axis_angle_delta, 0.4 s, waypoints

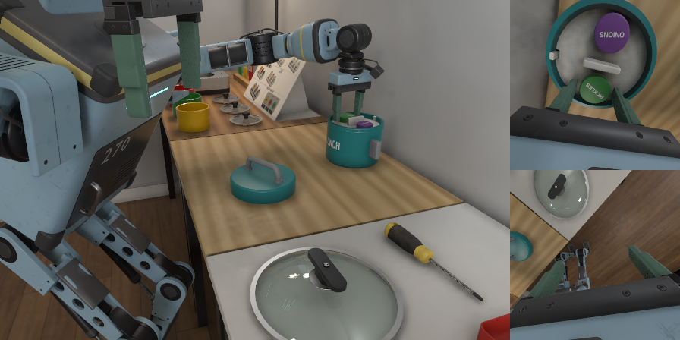R 402 -331 348, 0 0 -100, 0 -100 0, 110. L 577 375 120, 0 0 -100, -78 -63 0, 60. Base. Camera 593 -690 438, -24 87 -43, 97 26 -2

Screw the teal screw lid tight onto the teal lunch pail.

left position: -1.4 -2.1 2.9; rotation: 0.00 0.00 1.00 1.3
